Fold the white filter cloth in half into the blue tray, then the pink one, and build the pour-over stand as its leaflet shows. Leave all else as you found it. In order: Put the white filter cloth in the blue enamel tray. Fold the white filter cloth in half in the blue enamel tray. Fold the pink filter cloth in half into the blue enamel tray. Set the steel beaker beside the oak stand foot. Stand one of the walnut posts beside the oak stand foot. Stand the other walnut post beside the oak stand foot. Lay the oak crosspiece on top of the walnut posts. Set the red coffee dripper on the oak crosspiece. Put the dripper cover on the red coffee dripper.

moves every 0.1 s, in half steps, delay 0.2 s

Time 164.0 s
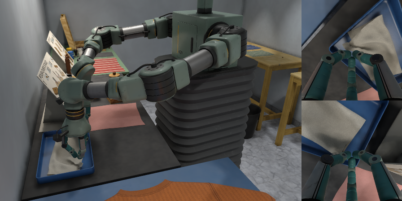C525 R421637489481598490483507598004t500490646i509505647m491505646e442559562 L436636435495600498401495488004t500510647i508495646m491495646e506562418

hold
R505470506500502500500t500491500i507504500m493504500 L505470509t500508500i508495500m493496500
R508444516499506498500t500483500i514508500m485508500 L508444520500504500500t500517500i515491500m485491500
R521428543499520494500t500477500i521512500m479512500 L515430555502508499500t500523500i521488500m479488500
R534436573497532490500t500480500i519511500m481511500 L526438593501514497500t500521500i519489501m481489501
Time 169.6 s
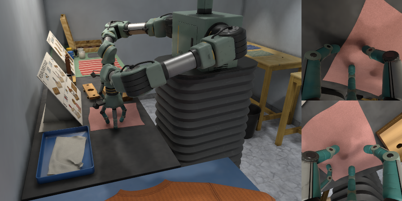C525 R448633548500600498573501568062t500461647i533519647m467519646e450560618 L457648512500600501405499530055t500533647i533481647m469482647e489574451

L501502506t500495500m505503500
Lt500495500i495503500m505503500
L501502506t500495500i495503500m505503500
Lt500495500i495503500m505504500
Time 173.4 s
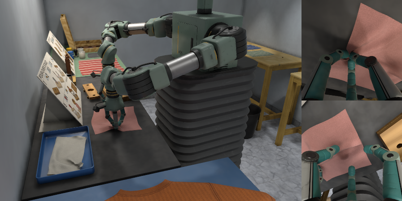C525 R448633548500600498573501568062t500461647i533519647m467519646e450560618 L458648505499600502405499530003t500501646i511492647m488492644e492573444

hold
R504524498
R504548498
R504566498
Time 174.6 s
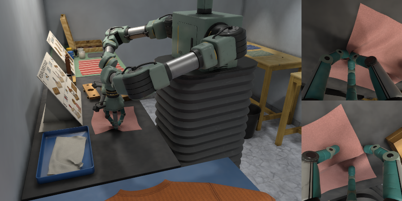C525 R448648548500600498573501568062t500461647i533519647m467519646e451569616 L458648505499600501405499530003t500501646i511492647m488492644e492573444

hold
hold
hold
R502498499
R502500499
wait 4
R504498498t500505500i496498500m504498500
hold
R504498495t500505500m504498500
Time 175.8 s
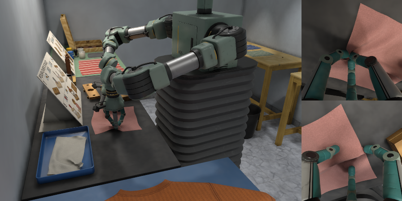C525 R448648548500600498573501568060t500462647i533519647m467519646e450569616 L458648505499600501405499530003t500501646i511492647m488492644e492573444

R503500494t500505500i495497500m504498500
Rt500505500m504498500
R503500494t500505500i495497500m504498500
R503500494500500500500t500505500m504498501
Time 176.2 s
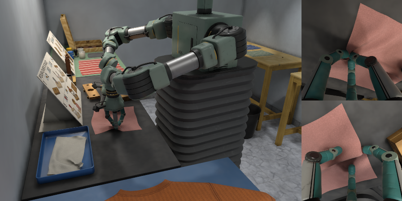C525 R449648548500600498573501568050t500469647i531518647m472516646e450569616 L458648505499600501405499530003t500501646i511492647m488492644e492573444

R503500494t500505500m503498500
R503500494t500505500i494497499m504497500
R503500494t500505500m505497500
Rt500505500
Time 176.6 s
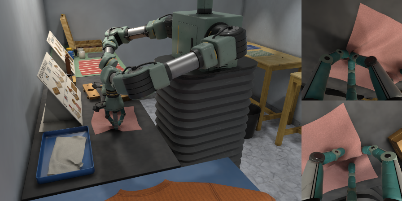C525 R449648547500600499573501568042t500475647i529517647m476514647e450569615 L458648505499600501405499530003t500501646i511492647m488492644e492573444

R504498495t500505500i496497500m504497500
R504498495t500505500i496498500m504496500
Rt500505500i496498500m504496500
R502498495t500505500i496497500m505496500
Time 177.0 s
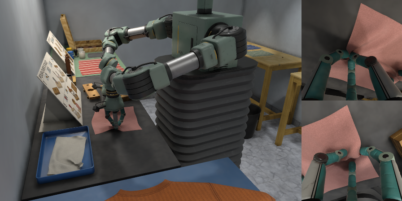C525 R449648546501600498573501568030t500481647i524514647m481512647e450569614 L458648505499600501405499530003t500501646i511492647m488492644e492573444

Rt500505500i496497500m505496500
R500500496t500506500i496497500m505495499
R501500497t500506500i495497500m506495499
Rt500506500i495498500m506496499
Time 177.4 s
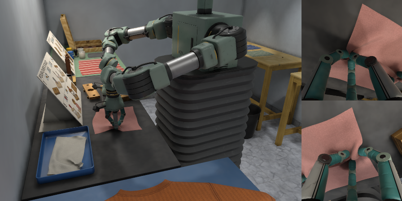C525 R449648546501600498573501568020t500487647i520511647m485510647e450569614 L458648505499600501405499530003t500501646i511492647m488492644e492573444

Rt500506500i495498500m505497500
Rt500503499i495497500m505497500
Rt500501499i495497500m505496500
Ri494497500m506496499
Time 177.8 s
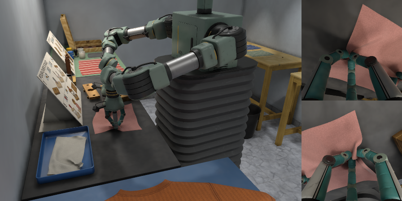C525 R449648545500600498573501568009t500492648i515509647m490507648e449569614 L458648505499600502405499530003t500501646i511492647m488492644e492573444

Ri494497499m502499499
Ri493497499
Rt500503499i495499498m505498498
Rt500508496i490495494m511494494
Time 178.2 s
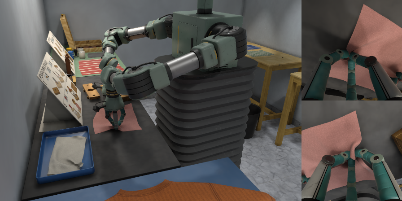C525 R449648545500600498573501568007t500490648i513506648m490505648e450569614 L458648505499600501405499530003t500501646i511492647m488492644e492573444

Rt500512494i485492491m517491491
Rt500514492i482491489m519490488
hold
hold
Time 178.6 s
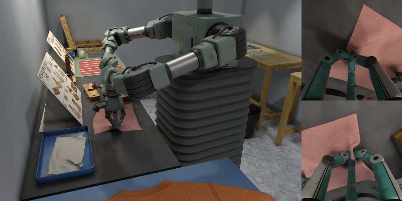C525 R449648545500600498573501568005t500492647i511506647m492504648e450569614 L458648505499600501405499530003t500501646i511492647m488492644e492573444

hold
R503488501 L504488498
R503476501 L503476496
R501464502 L503464496
R501458502 L503458496
R501456502 L504456498
R503458501 L504458498
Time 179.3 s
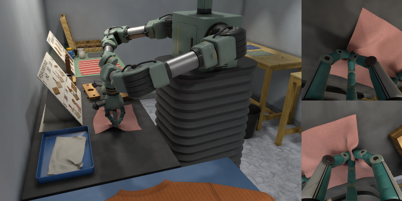C525 R449644546500600498573501568004t500492647i510506646m492504648e449567615 L458644504499600501405499530003t500501646i511492647m488492644e491570443

R504460498 L502460499
R504460498 L503460501
R504460495 L501462502
R502462495 L502462504
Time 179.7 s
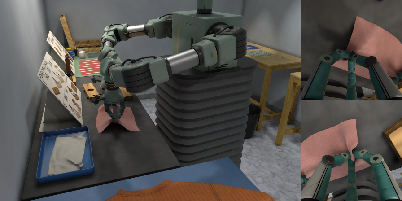C525 R449638546500600498573501568004t500492647i510506646m492504648e449564615 L458637504499600502405499530003t500501646i511492647m488492644e491566442

R504472495 L502472504
hold
hold
hold
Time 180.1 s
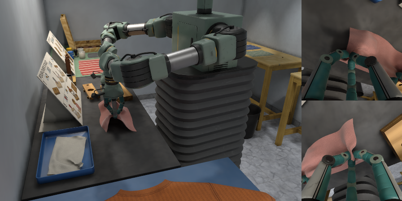C525 R449633545500600498573501568004t500492647i510506646m492504648e449561615 L458633505499600501405499530003t500501646i511492647m488492644e490563442

hold
hold
R502466499 L504466498
R502434499 L504434498
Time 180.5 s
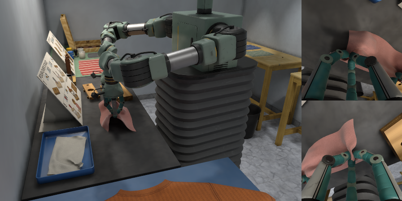C525 R449633545501600498573501568004t500492647i510506646m492504648e449561615 L458633505499600501405499530003t500501646i511492647m488492644e490563442

R501396497 L502396499
R503380496 L504380495
R503372485499500503500 L504374487499500503500
R505378470499500507500 L507378469498498505500
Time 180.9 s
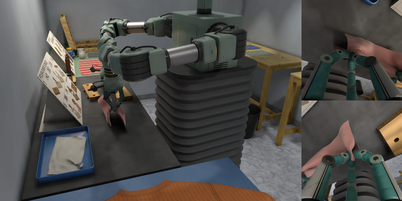C525 R449620545500600498573501568004t500492647i510506646m492505648e448554616 L458620505499600502405499530003t500501646i511492647m488492644e490554441

R509398439497498515500 L509398439496498513500
R507422410495498521500 L511422413495496521500e543450428
R500448387493496526500 L505450389493496526500
R486466379492496527500 L494468381492496529500
